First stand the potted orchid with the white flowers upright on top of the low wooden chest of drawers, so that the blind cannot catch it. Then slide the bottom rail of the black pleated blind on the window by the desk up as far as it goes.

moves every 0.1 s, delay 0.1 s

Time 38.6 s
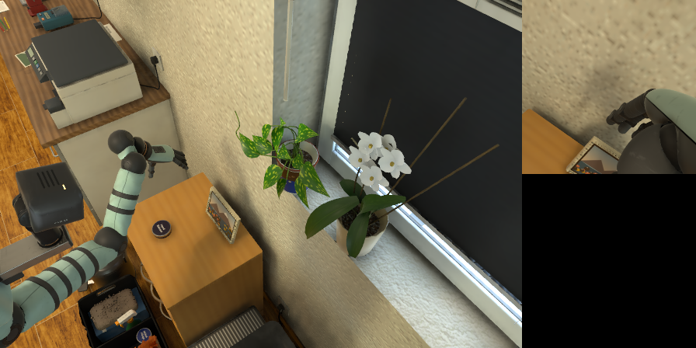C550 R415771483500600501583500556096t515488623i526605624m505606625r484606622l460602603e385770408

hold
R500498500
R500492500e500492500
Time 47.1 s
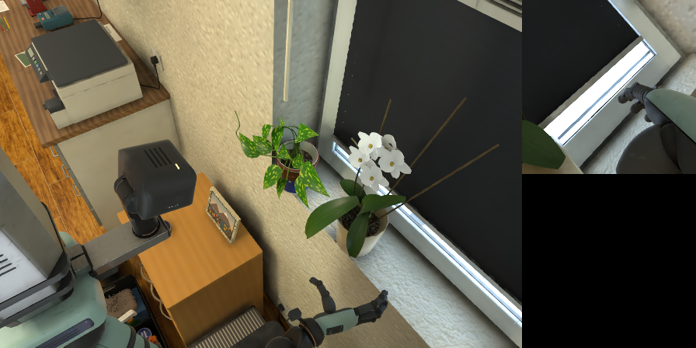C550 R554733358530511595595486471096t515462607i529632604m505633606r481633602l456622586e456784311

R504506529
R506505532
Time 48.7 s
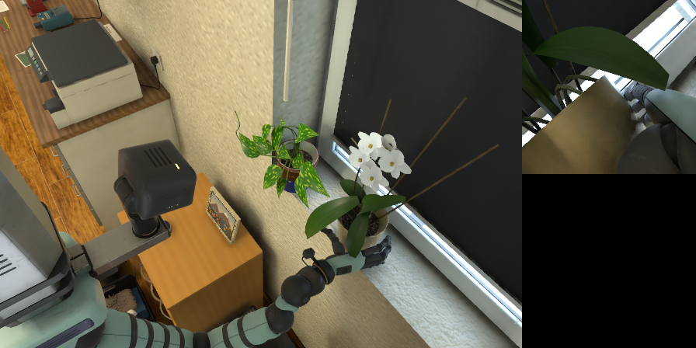C550 R564736396530511595595486471096t515462607i529632604m505633605r481633602l455625582e460782331

Rl500499501
Rt500502501i500496504m500496504r500496504l501496505
Rt500503502i499495505m500495505r501495505l501496505
Rt500504503i499495505m500495505
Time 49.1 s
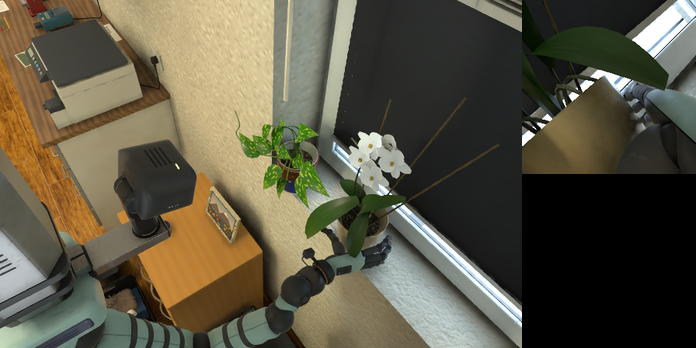C550 R564736396530511595595486471096t515463607i529632605m505633606r481632603l455624583e460782332

Rt500505504i499494505m500495505r501495504l501498503
Rt500505504i499494505m500494505r501495504l501497503
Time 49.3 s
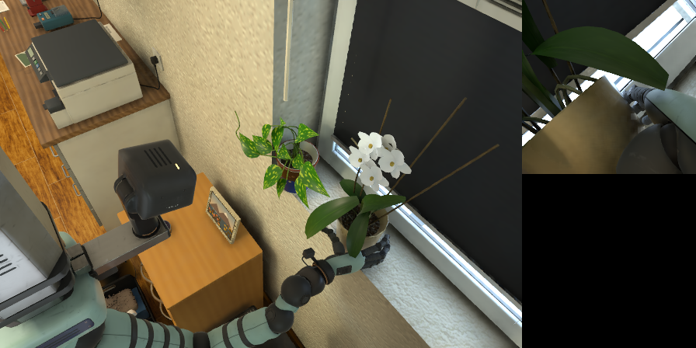C550 R564736396530511595595486471096t515465608i528628609m505629610r482628606l456621587e460782332

Ri499494504m500494504r501495504l501497504
Rt500502503i499495504m500494504r500495504l501496504
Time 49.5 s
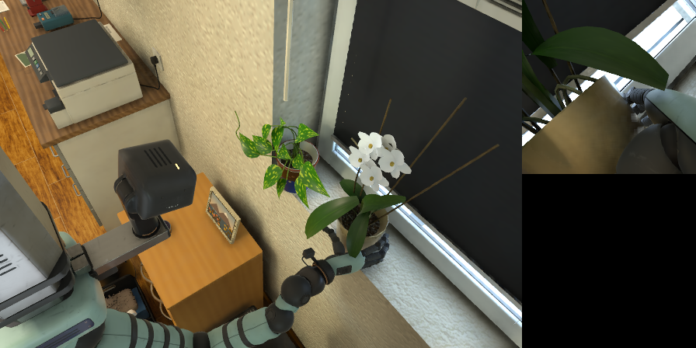C550 R564736396530511595595486471096t515468611i528624612m505626613r482625609l456620588e460782332

Rt500505505i499495504m500494504r500495504l501497503
Rt500505504i500498502m500495504r500495504l501496504
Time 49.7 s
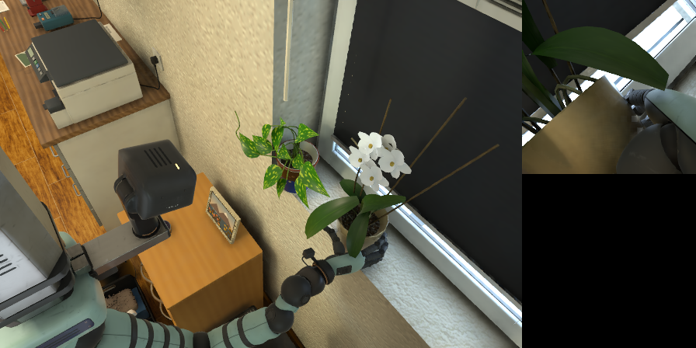C550 R564736396530511595595486471096t515470613i528621614m505622615r482622611l457618591e460782332

R500500500i500501499m500495504r500495503l501496504
Rt500503501m500495503r501495503
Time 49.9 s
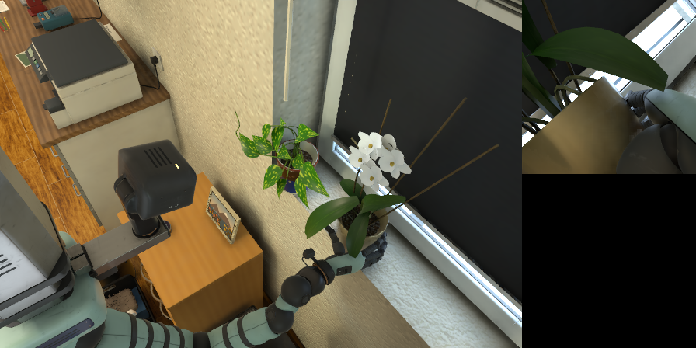C550 R564736396530511595595486471096t515473616i528620616m505618618r483619614l457616593e460782331

Rm500495504r500495503l501495504
Rt500502500m500495503r500496503l501495503
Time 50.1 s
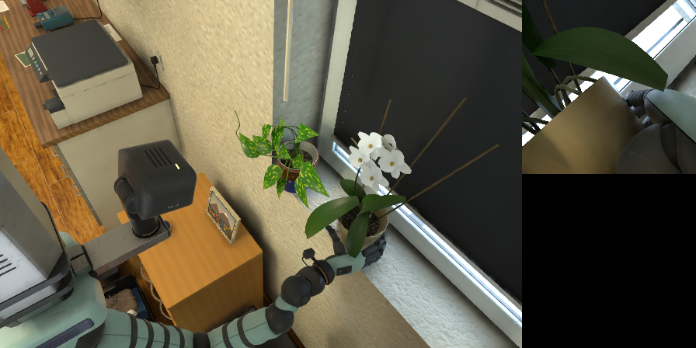C550 R564736396530511595595486471096t515475617i528621614m505616620r483616615l458613595e460782331

Rt500503500m500495503r500496503l501495503
Rt500505502m500498500r500496503l501495503
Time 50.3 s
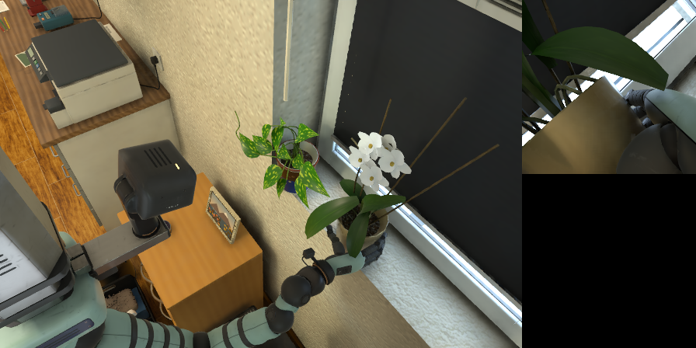C550 R564736396530511595595486471096t515477617i528622614m505613622r483614617l459610598e460782331

Rt500505503m500499500r500495503l501496503
Rt500505503r501495503l501496503
